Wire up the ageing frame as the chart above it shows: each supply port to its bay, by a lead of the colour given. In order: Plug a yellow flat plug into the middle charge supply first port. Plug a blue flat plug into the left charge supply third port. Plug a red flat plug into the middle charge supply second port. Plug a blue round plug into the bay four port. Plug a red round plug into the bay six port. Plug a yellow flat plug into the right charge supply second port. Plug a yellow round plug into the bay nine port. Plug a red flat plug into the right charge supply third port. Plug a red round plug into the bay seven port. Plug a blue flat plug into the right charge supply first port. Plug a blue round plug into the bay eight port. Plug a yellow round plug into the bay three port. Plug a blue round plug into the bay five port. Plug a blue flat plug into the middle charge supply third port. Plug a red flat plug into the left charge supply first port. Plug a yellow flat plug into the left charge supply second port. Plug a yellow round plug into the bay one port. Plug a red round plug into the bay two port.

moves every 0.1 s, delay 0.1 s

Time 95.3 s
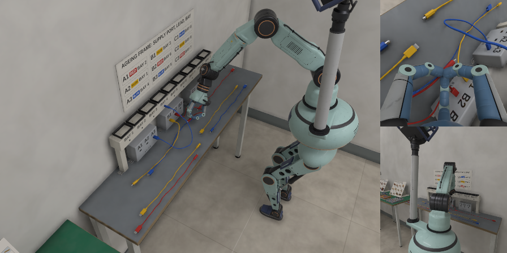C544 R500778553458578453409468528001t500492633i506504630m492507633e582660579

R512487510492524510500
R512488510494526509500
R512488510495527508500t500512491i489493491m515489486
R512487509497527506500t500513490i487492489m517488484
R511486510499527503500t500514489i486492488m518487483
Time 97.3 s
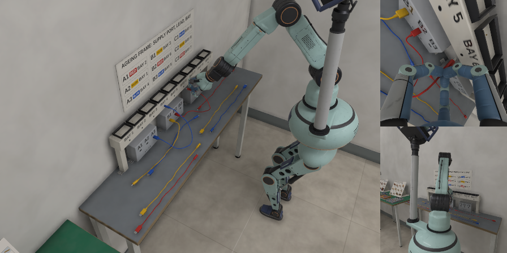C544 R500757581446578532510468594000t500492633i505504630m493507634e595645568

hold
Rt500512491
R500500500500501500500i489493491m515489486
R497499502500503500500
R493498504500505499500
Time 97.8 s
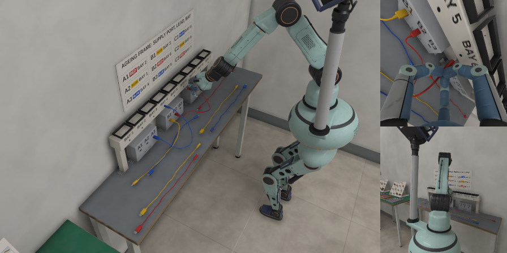C544 R500757581446578533511468594000t500493633i505504631m493507634e595645568

R493499505500504499500
R494500504500502500500
R494500503
R494500503
R493499505m516488485
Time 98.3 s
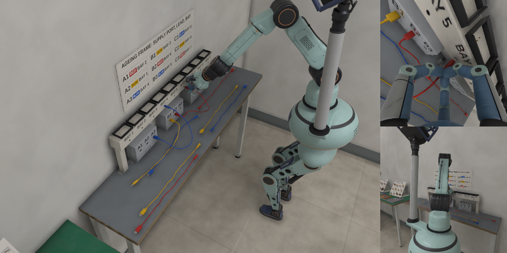C544 R497757583448578535515468594000t500493633i505504631m493507634e593647568

R491500506t500514489i487492488m517487483
R491500506t500515488i485491487m519486481
Rt500516487i485491486m520486480
R498501501
R502501499
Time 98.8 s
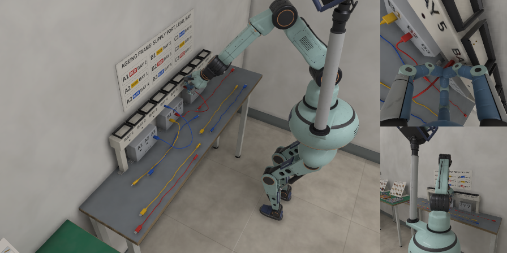C544 R495756584448578535515468594000t500492633i505504631m492507634e592648568

R503501499
Rt500513490i488492490m516488485
Ri488492489m517488484
Rt500515488i486491487m518487482
Ri485491486m519486481
R501500499t500510491i490494491m514489486
Rt500499496i501500498m502496494
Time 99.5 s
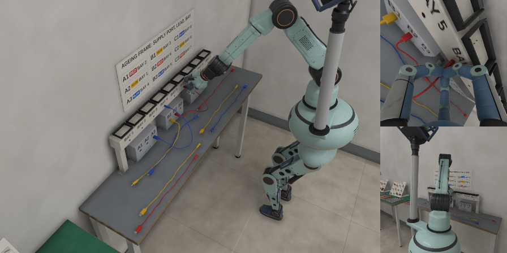C544 R496756584448578535516468594000t500493634i505504631m493507634e592648568

Rt500490499i509505501m493502498
Rt500489500i510506502m490503499
Rt500489501m490504500
Rt500496501m494502501
Rm498501501
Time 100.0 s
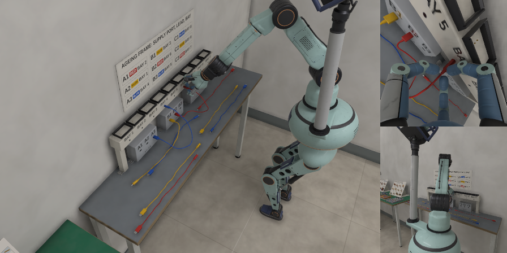C544 R496756584448578535515468594020t500481633i515509632m484509632e593648568

Rt500501500
Rm501500500
hold
R501499500
R503496499
R507491496
R512486492
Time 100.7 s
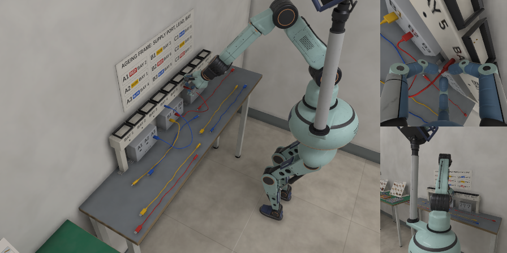C544 R497755583448578535515468594021t500481633i516509632m484510633e594646568

R518479488
R524473486
R525468487502499501500
R521468491504498502500
R508471498509494505500
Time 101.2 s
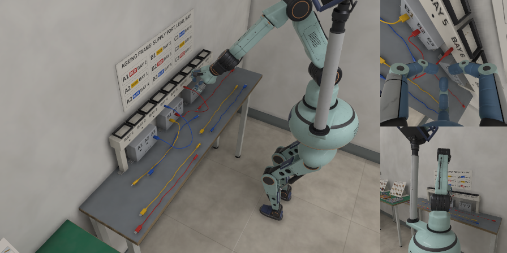C544 R507743577447577536515467593021t500481633i516509632m484510633e606638566

R494475506514490509500
R484477506515487512500
R479479501515484513500
R479482493513481513500
R480485486511479512500
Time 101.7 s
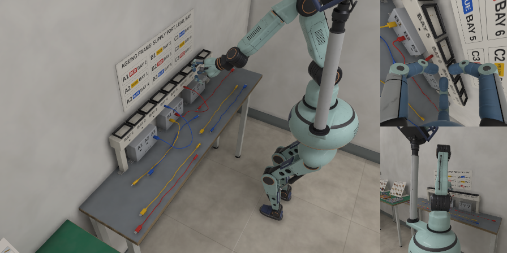C544 R501727578425554537502446584021t500481633i516509632m484510633e612634567

R483490478509477510500
R485495472508476509500
R490502468506474507500
R494508465505473504500
R500514465503473501500
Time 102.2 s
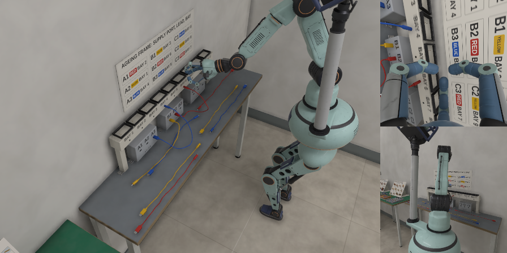C544 R493724563407537505477433570021t500481633i516509632m484510633e609636568

R505521465503473498500
R510527467503473495500
R515533470502472493500
R520538476503473490500
R524543483504475488500
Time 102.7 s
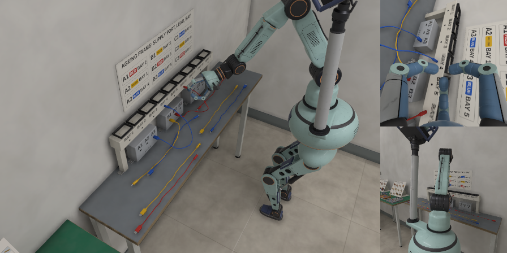C544 R498738544419545462442433546021t500481633i516509632m484510633e601641571

R528546490505475486500
R531549497506476484500
R533550507509478482500
R534552516511479482500
R529550525512481483500
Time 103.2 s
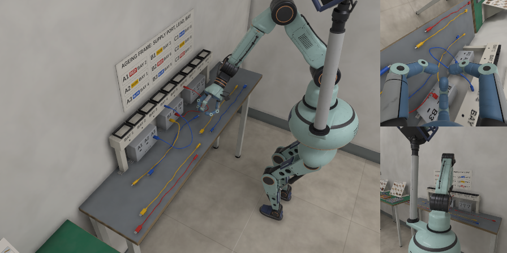C544 R516764541457569441413452507021t500481633i516509632m484510633e591650577

R523549531513483484500
R505541529511488488500
R486534524508493492500
R478524516505497496500
R481513508502499499500
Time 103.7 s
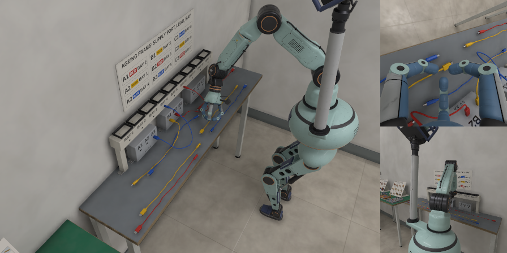C544 R522786554487584447406472480021t500481633i516509632m484510633e581662581

R489505503
R496501501
hold
hold
R498508492500494500500t500504500i497498500m503498500
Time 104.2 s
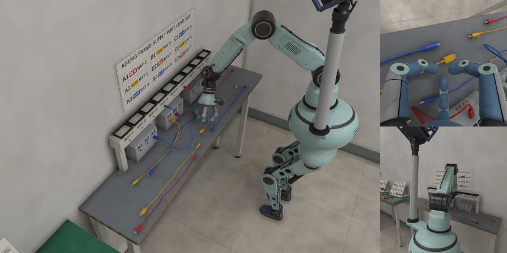C544 R516789556488585448406474478021t500481633i516509632m484510633e578667581

R496516486500489500500t500504498i495497497m505497497
R496519487500492500500t500503500i498498500m503498500
R498517493500497500500t500504497i494496496m506496496
R500512497t500499501i501500501m499500501
R499506498t500500501
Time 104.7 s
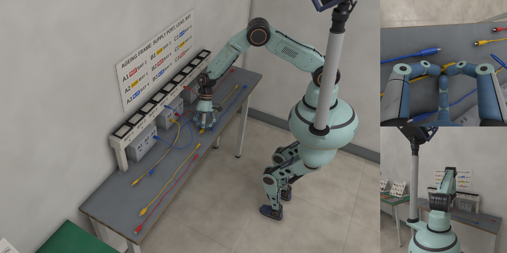C544 R515798551494585447409474468009t500486631i510506630m489506630e573675579

R496502494
R493501490m499501501
R495502494
R498503500t500505500i496498501m504498501
R500504502
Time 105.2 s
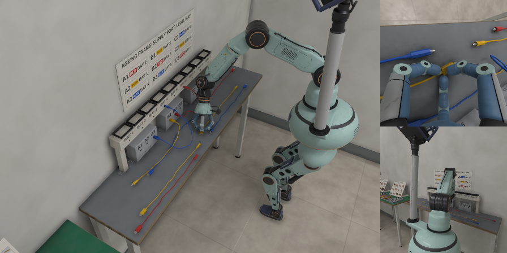C544 R513798549494585448409474468012t500486632i513507632m488508632e572676578

R500505501t500505500m504497500
R499505499t500498500i495497500m499499500
R499504498t500503498i495497497m504496497
R499503497i494497496m505496496
R500502497t500505498
